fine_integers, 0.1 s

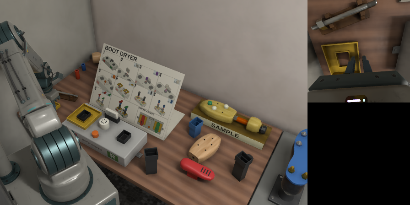R 218 514 25, 0 0 -100, 34 -94 0, 21. Base. Camera -86 -606 1059, 46 57 -68, 78 -63 1
21800,51447,2515,30910,5382,-11,2148,0,0,0

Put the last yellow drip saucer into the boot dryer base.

21874,51475,1871,30929,5380,3,2148,12,0,-1
